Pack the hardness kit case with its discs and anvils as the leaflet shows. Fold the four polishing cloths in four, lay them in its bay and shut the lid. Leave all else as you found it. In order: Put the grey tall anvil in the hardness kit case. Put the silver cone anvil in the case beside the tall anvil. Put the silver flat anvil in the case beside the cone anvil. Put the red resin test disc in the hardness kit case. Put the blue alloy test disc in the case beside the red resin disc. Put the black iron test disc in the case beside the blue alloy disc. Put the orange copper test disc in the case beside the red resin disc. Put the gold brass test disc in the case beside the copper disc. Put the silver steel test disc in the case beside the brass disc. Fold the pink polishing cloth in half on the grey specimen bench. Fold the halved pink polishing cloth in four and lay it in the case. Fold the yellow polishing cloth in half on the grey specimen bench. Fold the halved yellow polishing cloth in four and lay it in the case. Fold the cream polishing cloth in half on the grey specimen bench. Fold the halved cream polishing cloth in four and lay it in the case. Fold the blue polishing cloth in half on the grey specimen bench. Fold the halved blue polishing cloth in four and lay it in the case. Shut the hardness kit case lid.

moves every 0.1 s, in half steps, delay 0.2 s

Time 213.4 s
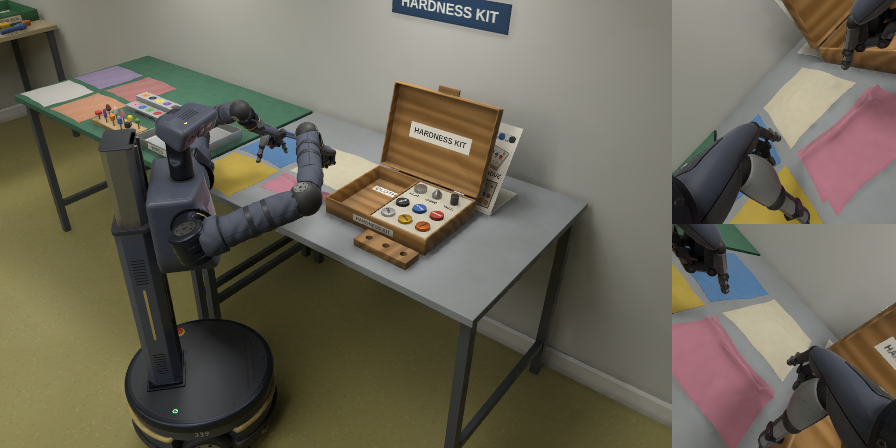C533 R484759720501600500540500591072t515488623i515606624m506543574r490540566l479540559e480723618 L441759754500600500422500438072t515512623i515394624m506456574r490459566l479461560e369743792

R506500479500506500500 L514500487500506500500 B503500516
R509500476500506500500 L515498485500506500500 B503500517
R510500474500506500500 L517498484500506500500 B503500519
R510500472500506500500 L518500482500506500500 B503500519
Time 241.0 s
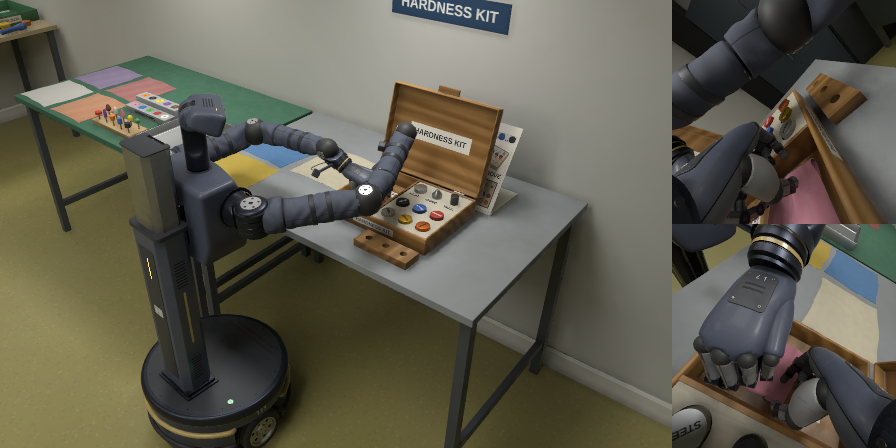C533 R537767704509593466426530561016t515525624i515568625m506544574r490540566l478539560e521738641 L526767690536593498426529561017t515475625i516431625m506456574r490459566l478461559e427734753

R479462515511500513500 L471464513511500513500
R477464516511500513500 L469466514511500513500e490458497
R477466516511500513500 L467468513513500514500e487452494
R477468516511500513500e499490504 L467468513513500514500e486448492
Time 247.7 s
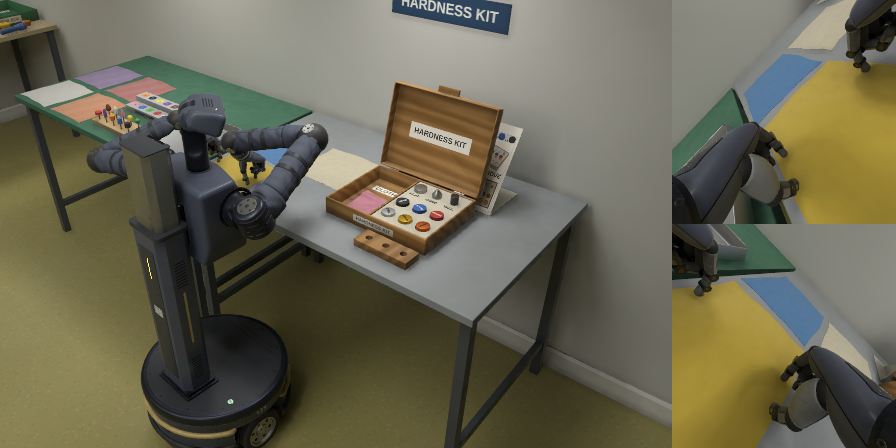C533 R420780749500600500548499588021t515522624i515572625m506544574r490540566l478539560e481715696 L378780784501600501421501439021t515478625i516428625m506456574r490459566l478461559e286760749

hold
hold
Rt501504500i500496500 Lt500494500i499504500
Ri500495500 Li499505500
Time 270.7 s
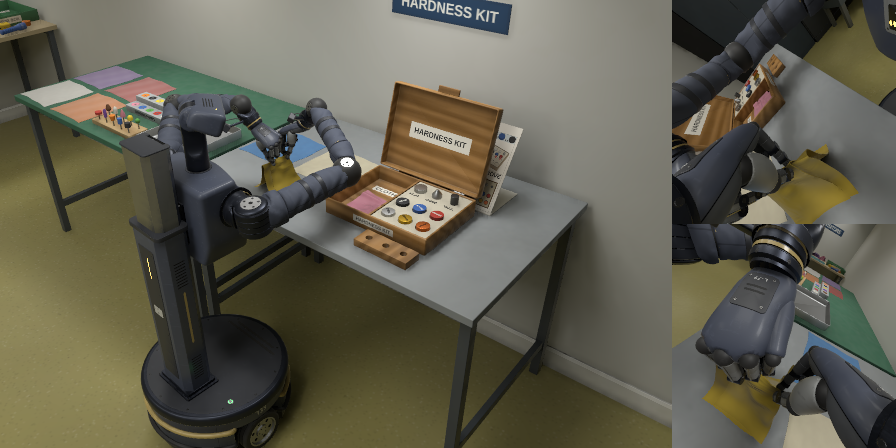C533 R453757754486598484423500564000t516538625i516553626m507545563r490543556l478542551e507736678 L441757740514598516423500564000t513461625i516447626m506455563r490457556l478458551e351727789

R516458496 L516458494
R523462492 L526464491e529472492
R532472488 L532472488e534472491
R539482486 L539480486
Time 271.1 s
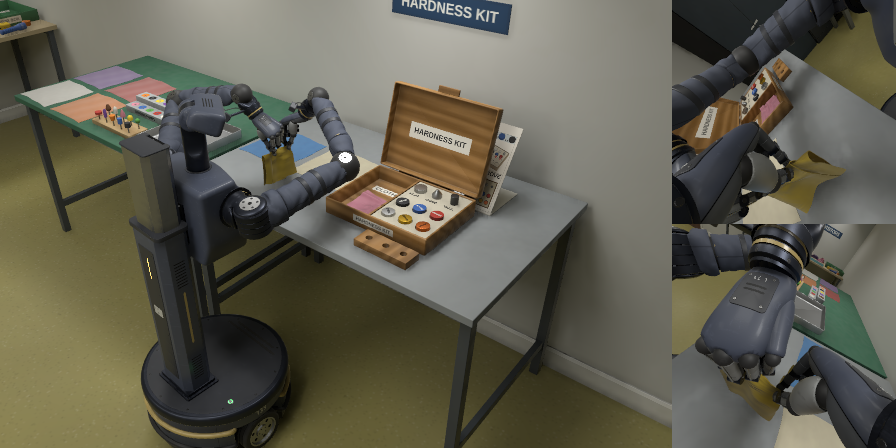C533 R455748753486598484423500564000t516538625i516553626m507545563r490543556l478542551e506731679 L444748740514598516423500564000t513461625i516447626m506455563r490457556l478458551e354722788

R544488485 L544488485
R546492486 L544494485500500500500
R544496485 L544496485
R544496484e510494478 L544496485
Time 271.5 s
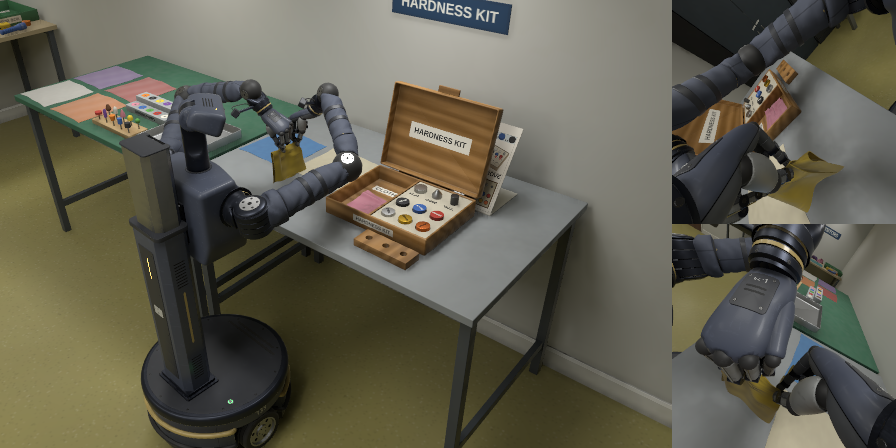C533 R464744750486598484423499564000t516538625i516553626m507545563r490543556l478542551e507730676 L453744737513598516423500564000t513461625i516447626m506455563r490457556l478458551e363717786

R544498484e510492478 L544498484
R544498484e509498482 L542498483
R542500483e510506488 L542500483
R542500483e510506486 L542500483
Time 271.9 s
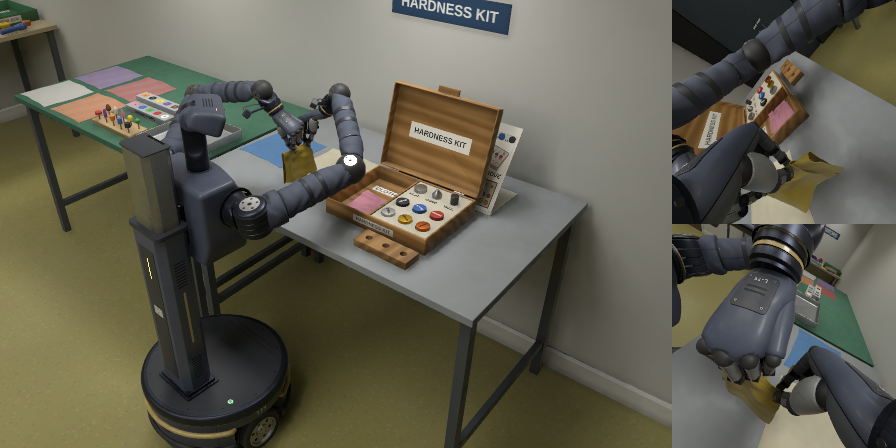C533 R475743747486598484423500564000t516538625i516553626m507545563r490543556l478542551e510729671 L463743733513598516423500564000t513462625i516447626m506455563r490457556l478458551e375715783

R542502483 L543502481
R543502481 L543502481
R543504481 L543504481
R543504481 L541504480e537492479
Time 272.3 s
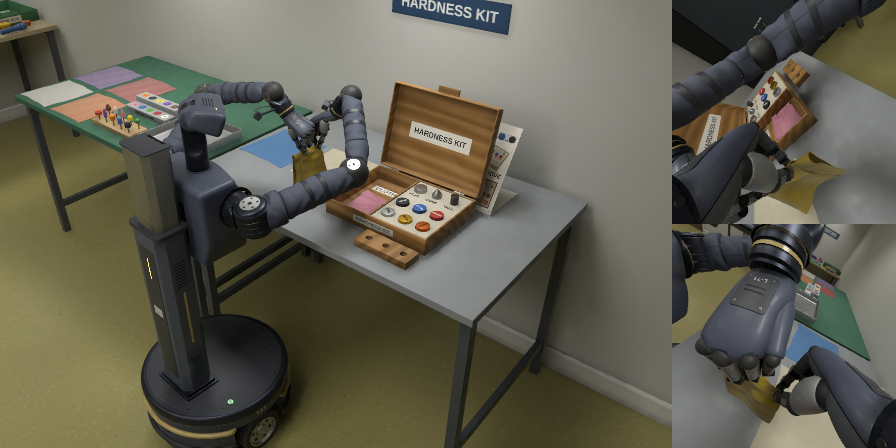C533 R484743743486598484423499564000t516538625i516553626m507545563r490543556l478542551e513731667 L473743729513598516423500564000t513462625i516447626m506455563r490457556l478458551e384713780

R541504480 L541504480e535492479
R541504480 L541504480e537496479
R538504482 L538504482
R534504485 L534504485
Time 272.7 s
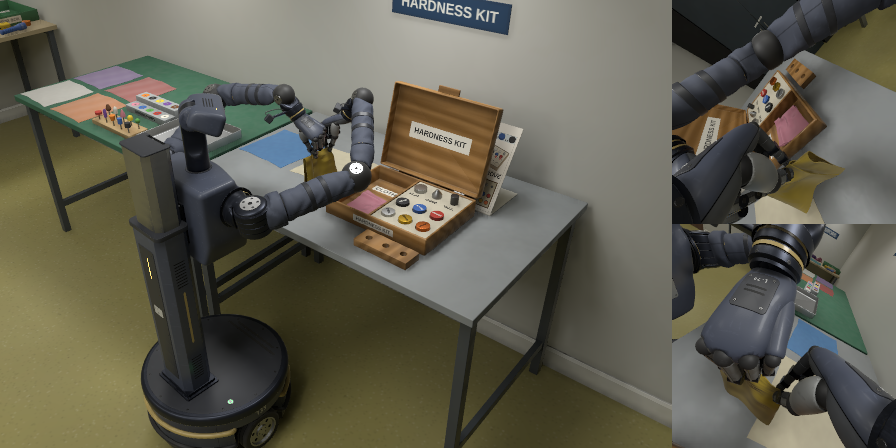C533 R492744739486598484423500564000t516538625i516553626m507545563r490543556l478542551e514732664 L481744726513598516423500564000t513462625i516447626m506455563r490457556l478458551e391712777

R526502489 L524502488
R517500492 L517502492
R507500496 L507500496
hold
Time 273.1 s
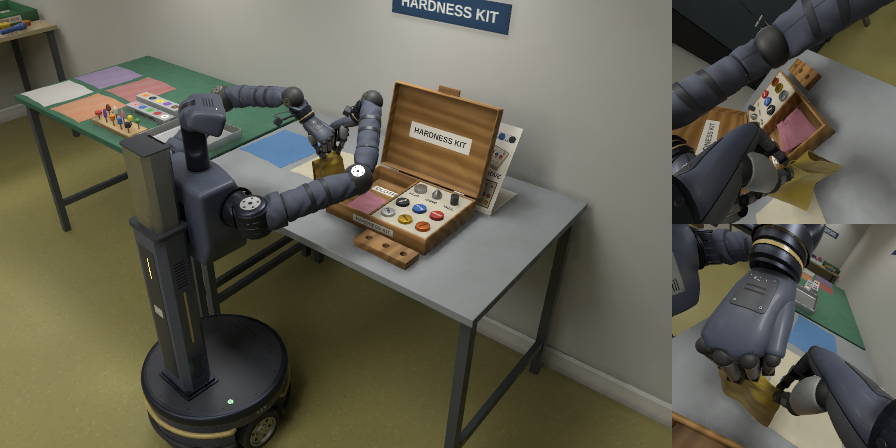C533 R499745736486598484423499564000t516538625i516553626m507545563r490543556l478542551e515733662 L488745723513598516423500564000t513461625i516447626m506455563r490457556l478458551e398713773

hold
hold
L500500500
hold
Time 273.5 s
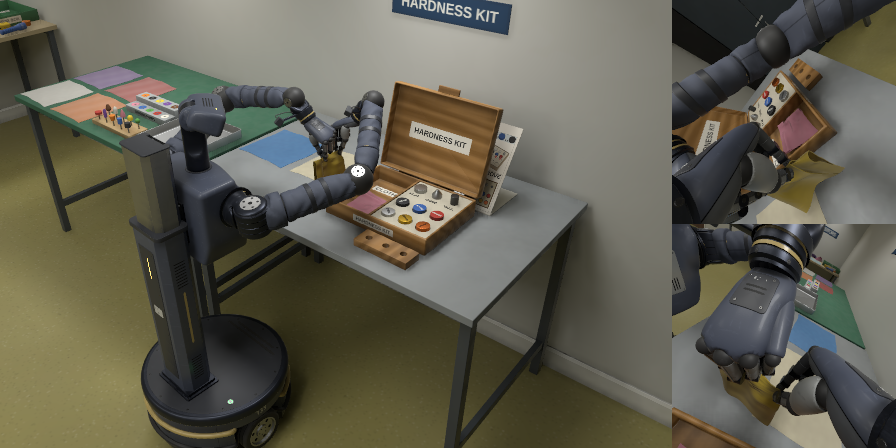C533 R500745736486598484423500564000t516538625i516553626m507545563r490543556l478542551e515733661 L488745722513598516423500564000t513462625i516447626m506455563r490457556l478458551e399713772

hold
hold
hold
hold
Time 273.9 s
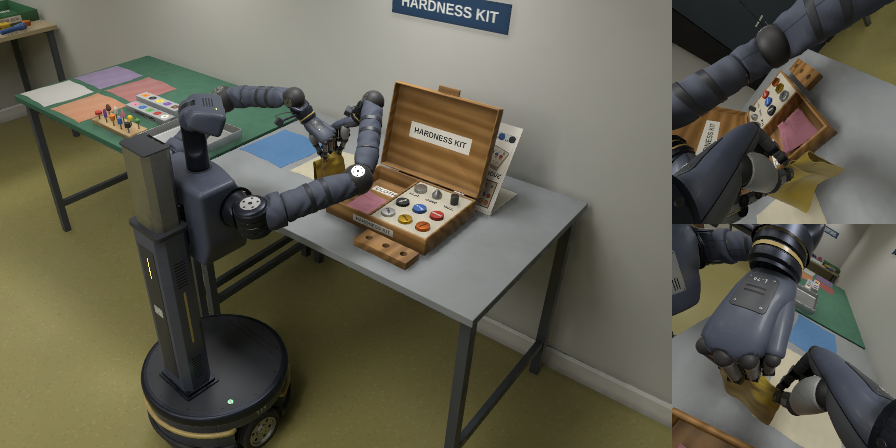C533 R500745736486598484423500564000t516539625i516553626m507545563r490543556l478542551e515733661 L489745722513598516423500564000t513462625i516447626m506455563r490457556l478458551e399713772

hold
hold
hold
hold
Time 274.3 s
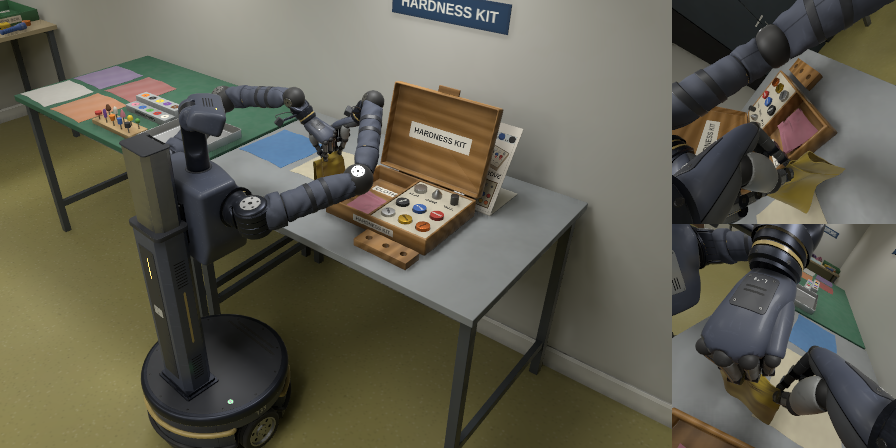C533 R500745736486598484423500564000t516538625i516553626m507545563r490543556l478542551e515733661 L489745722513598516423500564000t513462625i516447626m506455563r490457556l478458551e399713772

R503502497 L503502497
R508506494 L508506494
R513512489 L513512489
R519516485 L517516484
R522518481 L522518481
